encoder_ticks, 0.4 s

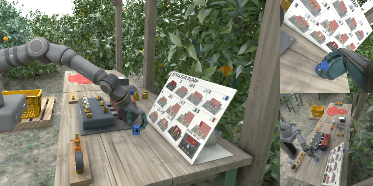R joints 10 67 -31 57 56 30 -37, 649 -250 67, 1 -1 -100, 95 -32 1, 26, tips 12 18 104, 21 56 106, 5 58 105. Torso joints 588. Base. Camera 403 -913 412, 35 90 -27, 94 -35 3
2157,2805,1695,2698,2684,2389,1624,26,12,18,104,21,56,106,5,58,105,588,0,0,2048

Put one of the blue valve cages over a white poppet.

2079,2530,1762,3029,2705,2360,1398,11,14,32,101,19,48,104,5,52,103,587,0,0,2048
